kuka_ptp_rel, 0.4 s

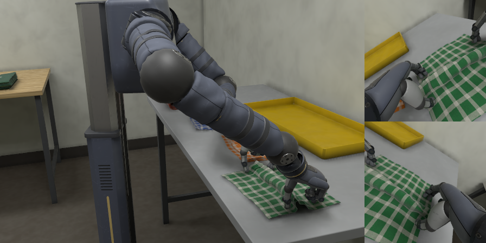R joints 66 79 -105 103 100 -16 -12, 447 -342 24, -7 21 -98, 91 41 2, 60, tips 15 10 124, 24 85 125, 7 85 125, -10 40 66, -22 39 59. L joints 42 -1 -93 100 2 -100 111, 372 -141 24, 7 -21 -98, -97 -23 -3, 61, tips 15 -11 124, 24 -87 125, 6 -86 126, -10 -41 66, -22 -39 60. Torso joints 732. Base. Camera 203 -1204 530, -5 95 -32, 100 4 -4

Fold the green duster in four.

R: PTP_REL {A1 -1.19, A2 -1.03, A3 0.10, A4 -1.34, A5 1.52, A6 0.91, A7 -1.72}
R: GRIP(46.6)
R: SET_thumb({thumb_x 0.1, thumb_y 3.1, thumb_z 0.0})
R: SET_index({index_x 0.0, index_y -5.9, index_z 0.1})
R: SET_middle({middle_x 0.0, middle_y -4.5, middle_z 0.0})
L: PTP_REL {A1 -0.52, A2 0.02, A3 -0.30, A4 -1.37, A5 -0.45, A6 1.34, A7 0.16}
L: GRIP(49.1)
L: SET_thumb({thumb_x 0.1, thumb_y -3.3, thumb_z 0.1})
L: SET_index({index_x 0.0, index_y 6.8, index_z 0.0})
L: SET_middle({middle_x 0.2, middle_y 5.5, middle_z -0.1})
